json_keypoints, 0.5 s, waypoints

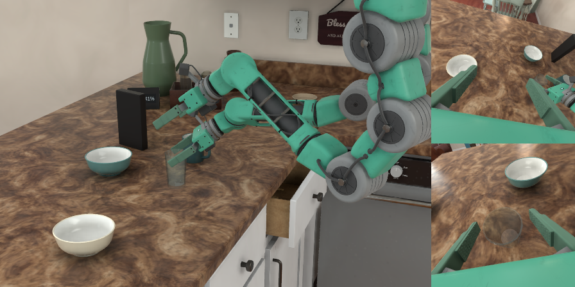R 661 -188 102, 77 30 -57, 36 -93 0, 104. L 538 74 319, 80 -8 -60, -10 -100 0, 104. Base. Camera -146 1435 798, 36 -87 -34, -93 -38 -1
{"right": {"points": [569.1, -223.5, 170.2, 638.4, -129.9, 101.9, 683.4, -245.4, 101.7]}, "left": {"points": [442.1, 82.8, 390.8, 531.6, 11.9, 318.6, 543.6, 135.3, 318.7]}, "base": [0.0, 0.0, 0.000]}

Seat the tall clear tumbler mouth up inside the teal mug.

{"right": {"points": [568.8, -223.7, 170.4, 645.9, -150.1, 102.0, 675.3, -225.5, 101.9]}, "left": {"points": [442.3, 82.9, 390.5, 531.7, 12.1, 318.3, 543.7, 135.5, 318.5]}, "base": [-0.2, 0.1, 0.000]}
